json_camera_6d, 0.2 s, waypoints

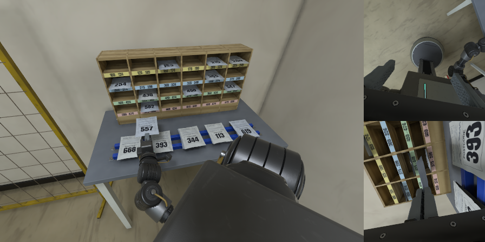R -166 75 717, -22 -58 78, 1 80 60, 3. L -274 117 34, 0 78 63, 55 -53 65, 110. Base. Head -57 39. Camera 1401, 0 -78 -63
{"right": {"position": [-0.166, 0.075, 0.717], "rotation": [0.977, -0.133, 0.169, 0.005, 0.801, 0.599], "gripper": 0.003}, "left": {"position": [-0.274, 0.117, 0.034], "rotation": [-0.835, -0.347, 0.428, 0.551, -0.526, 0.648], "gripper": 0.110}, "base": [0.000, 0.000, 0.000], "head": [-0.986, 0.680]}

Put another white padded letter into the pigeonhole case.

{"right": {"position": [-0.216, 0.057, 0.731], "rotation": [0.977, -0.134, 0.167, 0.015, 0.821, 0.571], "gripper": 0.000}, "left": {"position": [-0.274, 0.117, 0.033], "rotation": [-0.834, -0.347, 0.428, 0.551, -0.526, 0.648], "gripper": 0.110}, "base": [0.000, 0.000, 0.000], "head": [-0.986, 0.680]}
